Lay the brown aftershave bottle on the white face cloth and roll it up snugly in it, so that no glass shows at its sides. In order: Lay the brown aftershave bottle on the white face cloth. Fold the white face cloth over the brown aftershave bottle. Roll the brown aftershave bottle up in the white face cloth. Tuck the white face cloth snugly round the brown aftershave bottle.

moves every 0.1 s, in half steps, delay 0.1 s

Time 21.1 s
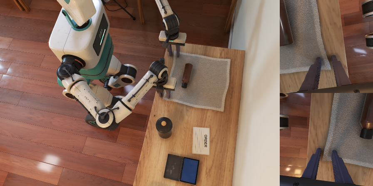C564 R491799380506600498596494472030e431748334 L507799440505600498404505528030e477715509

hold
hold
hold
R497508499499500503500
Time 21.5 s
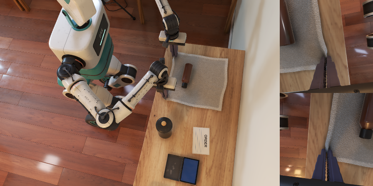C564 R491799380506600499596494472004e431747334 L508799440506600498404506528004e477715509

hold
hold
hold
R492506501 L493506503
R484502504 L485504506
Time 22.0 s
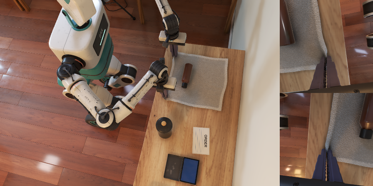C564 R491799380506600498596494472004e431747334 L508799440506600498404506528004e477715509

R475498506 L477498508
R469492509 L470492511
R465488510 L465488510
R463486511 L467484510
